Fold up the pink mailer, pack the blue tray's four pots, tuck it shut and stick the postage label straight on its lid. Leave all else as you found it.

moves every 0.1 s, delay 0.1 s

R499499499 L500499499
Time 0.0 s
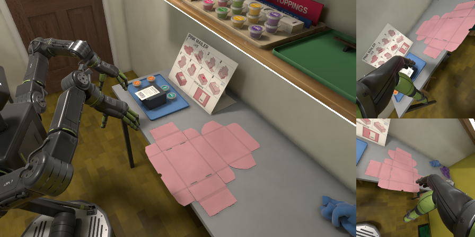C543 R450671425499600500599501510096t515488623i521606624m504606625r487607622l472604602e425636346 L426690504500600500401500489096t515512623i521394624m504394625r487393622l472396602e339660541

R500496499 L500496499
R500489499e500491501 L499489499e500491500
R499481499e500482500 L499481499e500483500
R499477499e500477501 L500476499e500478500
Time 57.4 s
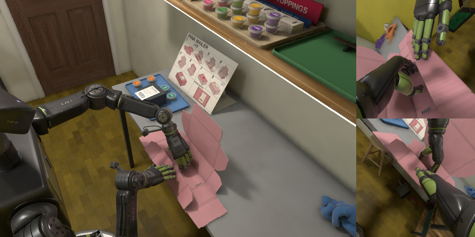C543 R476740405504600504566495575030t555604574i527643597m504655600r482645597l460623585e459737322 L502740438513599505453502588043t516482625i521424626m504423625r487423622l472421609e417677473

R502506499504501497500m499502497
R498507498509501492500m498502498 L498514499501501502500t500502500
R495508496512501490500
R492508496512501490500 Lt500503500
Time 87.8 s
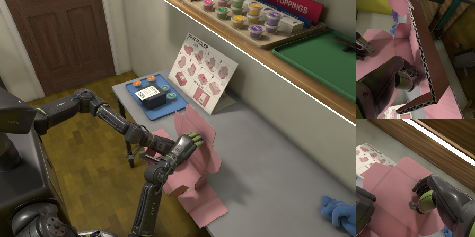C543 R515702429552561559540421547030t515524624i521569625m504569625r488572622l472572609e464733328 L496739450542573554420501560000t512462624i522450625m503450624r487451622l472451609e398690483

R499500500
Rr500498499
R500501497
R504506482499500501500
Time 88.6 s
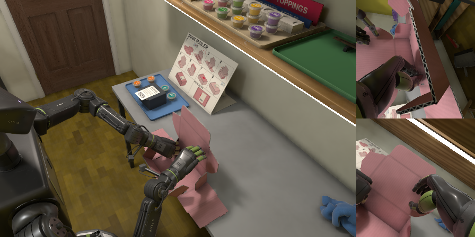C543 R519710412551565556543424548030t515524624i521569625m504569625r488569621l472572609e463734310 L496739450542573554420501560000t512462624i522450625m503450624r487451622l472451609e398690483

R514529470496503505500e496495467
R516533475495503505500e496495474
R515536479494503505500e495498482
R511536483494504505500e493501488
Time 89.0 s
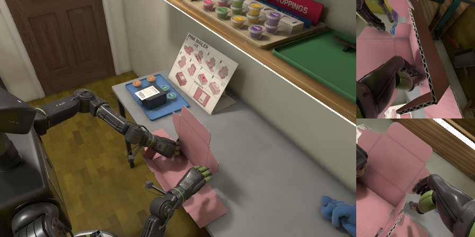C543 R524722401549571550550430551030t515524624i521569625m504569625r488569621l472572609e461732300 L496739450542573554420501560000t512462624i522450625m503450624r487451622l472451609e398690483

R505532488495503504500
R494522497497502503500
R485512505499501501500
R484505509
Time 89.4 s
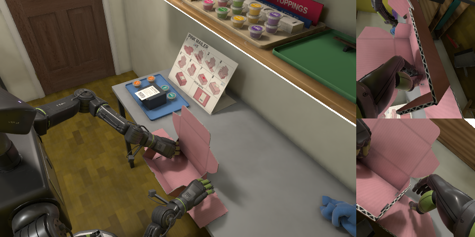C543 R523735398547577544556436553030t515524624i521569625m504569625r488569621l472572609e456735298 L496739450542573554420501560000t512462624i522450625m503450624r487451622l472451609e398690483

R487501510
R489500510
R489500511
R492500509
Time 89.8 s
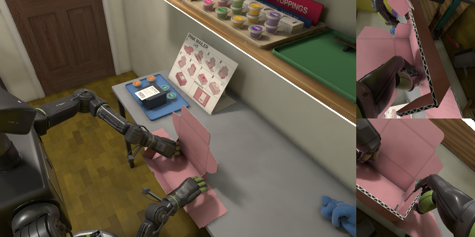C543 R519735400547576544556436552029t515524624i520569625m504569625r488569621l472572609e453737300 L496739450542573554420501560000t512462624i522449625m503450624r487451622l472451609e398690483

R497499504i501501500
R509498493
R518496480i502502500
R513495466497501503500i501501500 L498509501
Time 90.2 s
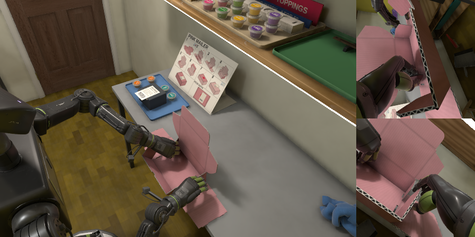C543 R520735399547576544556436553030t515524624i521569625m504569625r488569621l472572609e453737300 L496739450542573554420501560000t512462624i522450625m503450624r487451622l472451609e398690483

R500496457495502506500
R491495454494503507500i499499500
R487496455494503507500
R484497456493503507500e495470456
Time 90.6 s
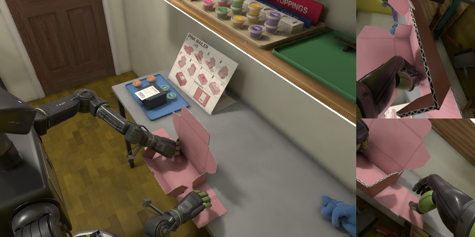C543 R519733377541584536563446555030t515524624i521569625m504569625r488569621l472572609e455726279 L496739450541573554420501560000t512462624i522449625m503450624r487451622l472451609e398690483

R483500459495503507500e490471459
R484505471505505504500
R484511485516508499500
R484515493522509496500
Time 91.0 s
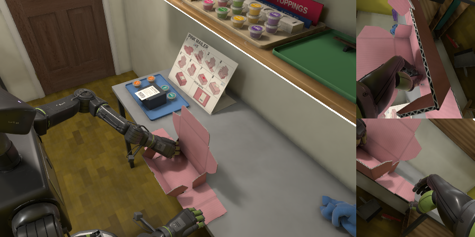C543 R513734365538585537570448549030t515524624i521569625m504569625r488569621l472572609e448720268 L496739450541573554420501560000t512462624i522449625m503450624r487451622l472451609e398690483

R483517497524509496500
R483518499524510496500
R483520500524510495500
R484522502524510495500
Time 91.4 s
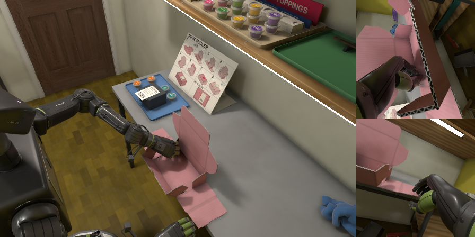C543 R506740364549564558570431516030t515524624i521569625m504569625r488569621l472572609e415735278 L496739450541573554420501560000t512462624i522449625m503450624r487451622l472451609e398690483

R487524503524509496500
R496534507524509498500
R504541511523508500500e492509551
R505527508514505500500
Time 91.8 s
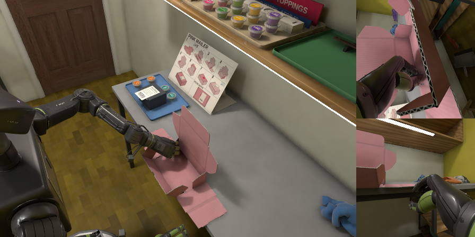C543 R503754367562535570567429476030t515524624i521569625m504569625r488569621l472572609e391742309 L496739450542573554420501560000t512462624i522450625m503450624r487451622l472451609e398690483

R503509502
hold
hold
hold
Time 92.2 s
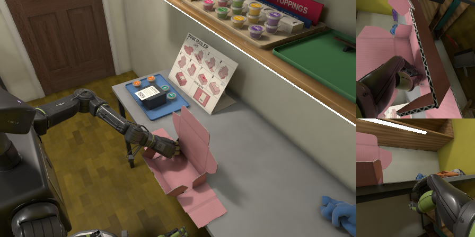C543 R503757368563532570566430472030t515524624i521569625m504569625r488569621l472572609e392742311 L496739450542573554420501560000t512462624i522450625m503450624r487451622l472451609e398690483

hold
R511498507e511504502
R521497513e521507505
R525497516501501501500e525508507
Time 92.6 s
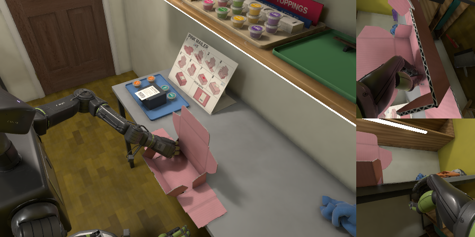C543 R508756371563532570566430473030t515524624i521569625m504569625r488569621l472572609e396744312 L496739450542573554420501560000t512462624i522450625m503450624r487451622l472451609e398690483

R523496514t500494500i500506500m500505500r500506500l500505500e523507507
R514489509e513503504
R504482504t500496500m500504500e502500500 L498508501
R500479502e497499500
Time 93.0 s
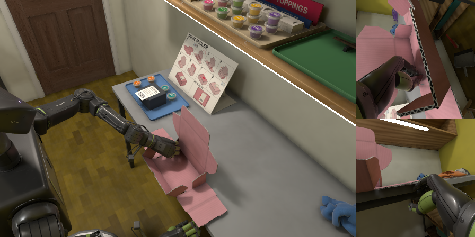C543 R514751375563532570567431472040t515519624i521574625m504574625r488575621l472577609e402745314 L496739450541573554420501560000t512462624i522449625m503450624r487451622l472451609e398690483

R499479503t500495500i500507500m500506500r500505500l500506500e496500502
R497478505t500494500i500508500r500506500e495499505
R495478507i501508500r500504500e493499508
R493478509i501505500e490498511
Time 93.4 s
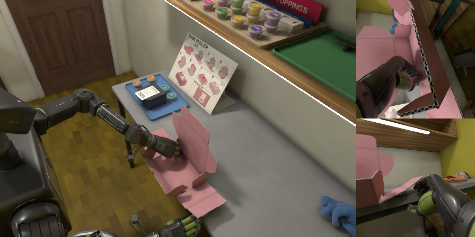C543 R512742377563532570567431472051t515514624i521581625m504580625r488580621l472582609e400745316 L496739450541574554420501560000t512462624i522449625m503450624r487451622l472451609e398690483

R492480509e490498513
R494488506e493498508
Re498500502
Ri500499500
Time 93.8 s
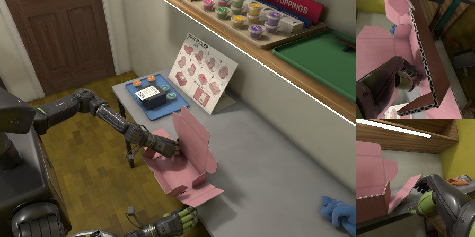C543 R510737379563532570567431472053t515513624i521583625m504580625r488580621l472583609e397744320 L496739450541574554420501560000t512462624i522450625m503450624r487451622l472451609e398690483

hold
R500498501498500499500t500494500i500504500m500506500r500506500l500506500
R499495503493495497500i501506500
R498491506488490496500
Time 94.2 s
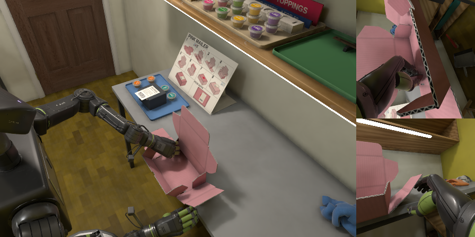C543 R510736380563533570566430474058t515510624i521585625m504583625r488584621l472587609e397745320 L496739450541574554420501560000t512462624i522449625m503450624r487451622l472451609e398690483

R498489507485488495500
R498489507484487495500t500495500i500506500m500505500r500505500l500504499
R498490507482486496500t500495500i500507500m500506500r500506500l500505499
R499489507480485498500i500506500e542494463
